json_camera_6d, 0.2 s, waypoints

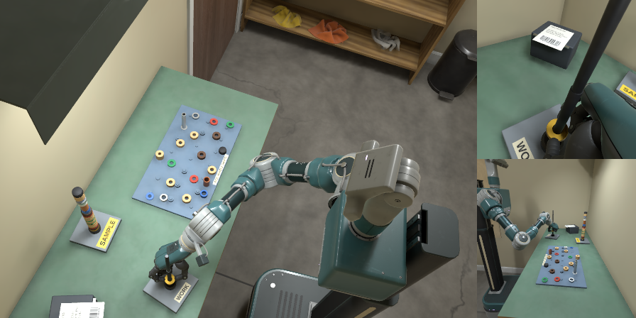R -197 351 1263, -5 82 57, -99 5 -16, 14, tips 17 27 106, 17 67 107, 6 45 66, -10 42 58, -22 41 53. Camera 1332, 10 -52 -85
{"arm": {"position": [-0.197, 0.351, 1.263], "rotation": [0.159, 0.568, -0.807, -0.986, 0.053, -0.156], "gripper": 0.014, "thumb": [0.017, 0.027, 0.106], "index": [0.017, 0.067, 0.107], "middle": [0.006, 0.045, 0.066], "ring": [-0.010, 0.042, 0.058], "little": [-0.022, 0.041, 0.053]}}

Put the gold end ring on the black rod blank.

{"arm": {"position": [-0.199, 0.364, 1.283], "rotation": [0.158, 0.568, -0.807, -0.986, 0.050, -0.158], "gripper": 0.000, "thumb": [0.017, 0.032, 0.105], "index": [0.018, 0.060, 0.105], "middle": [0.006, 0.045, 0.063], "ring": [-0.010, 0.043, 0.056], "little": [-0.022, 0.042, 0.051]}}
